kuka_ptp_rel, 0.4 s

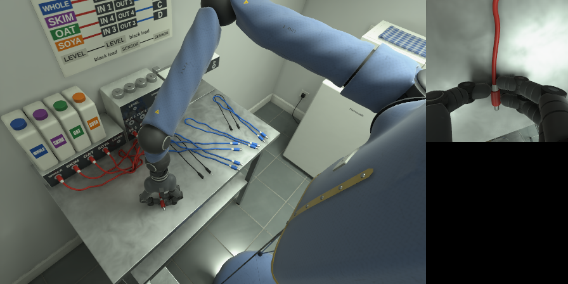R joints 97 3 -127 108 -51 -2 -40, 576 116 3, -4 4 -100, -63 -77 -1, 11, tips 0 -21 159, 15 8 160, -15 17 160. Torso joints 807. Base. Camera 244 391 898, 31 -55 -77, -80 -59 10

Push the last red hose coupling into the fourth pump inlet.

GRIP(0.0)
SET_thumb({thumb_x 0.0, thumb_y 12.9, thumb_z -6.6})
SET_index({index_x 0.0, index_y -5.4, index_z -5.6})
SET_middle({middle_x 0.0, middle_y -8.5, middle_z -4.4})
